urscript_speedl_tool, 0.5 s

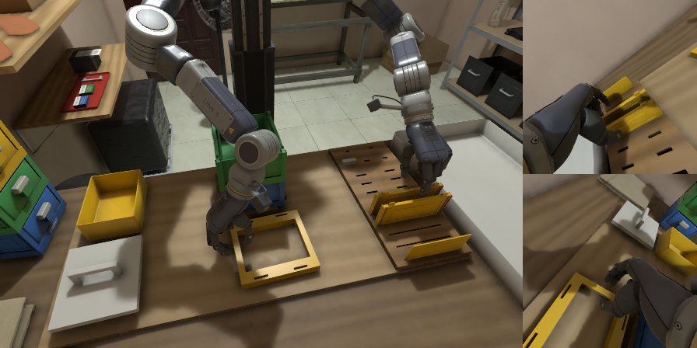R -69 562 345, 24 97 -10, -94 20 -27, 34, tips 15 22 124, 24 71 126, 6 71 126, -10 40 66, -21 39 59. L 350 500 470, 3 98 -17, -19 18 97, 35, tips 15 -12 125, 15 -81 125, 7 -43 74, -10 -40 66, -21 -39 59. Base. Camera 627, -2 70 71, 100 2 0

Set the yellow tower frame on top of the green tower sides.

speedl(in_tool([-0.001, 0.000, -0.001, 0.00, 0.00, 0.00]), a=5) # right
rq_move(164) # right
set_thumb([0.000, 0.000, 0.000]) # right
set_index([0.000, 0.000, 0.000]) # right
set_middle([0.000, 0.000, 0.000]) # right
set_ring([0.000, 0.000, 0.000]) # right
set_little([0.000, 0.000, 0.000]) # right
speedl(in_tool([0.000, 0.001, 0.001, 0.00, 0.00, 0.00]), a=5) # left
rq_move(108) # left
set_thumb([0.001, 0.027, 0.002]) # left
set_index([0.008, -0.033, 0.002]) # left
set_middle([-0.004, -0.020, 0.064]) # left
set_ring([0.000, 0.000, 0.000]) # left
set_little([0.000, 0.000, 0.000]) # left
set_base([0.000, 0.000, 0.000])
